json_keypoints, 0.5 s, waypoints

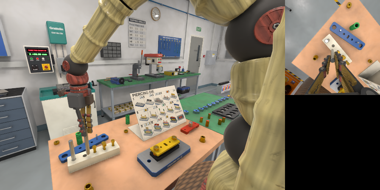R 500 314 183, 1 0 -100, 81 -58 1, 15. Base. Camera -44 337 496, 83 -47 -29, -49 -87 1
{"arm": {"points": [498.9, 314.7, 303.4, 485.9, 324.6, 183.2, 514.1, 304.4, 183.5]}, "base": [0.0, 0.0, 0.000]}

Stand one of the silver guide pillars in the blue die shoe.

{"arm": {"points": [384.6, 169.7, 303.7, 375.1, 170.4, 183.7, 395.0, 168.6, 183.8]}}
